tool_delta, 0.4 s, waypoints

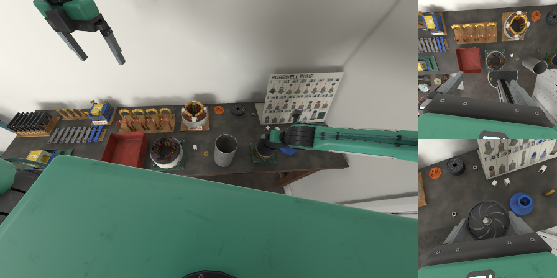R 311 569 339, 5 86 50, 100 0 -9, 95. L -307 225 400, 0 100 0, 98 0 -18, 110. Base. Camera 750, 0 86 50, 100 0 0

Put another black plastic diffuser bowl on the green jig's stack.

R494499510500500500491 L500500500 B500500500
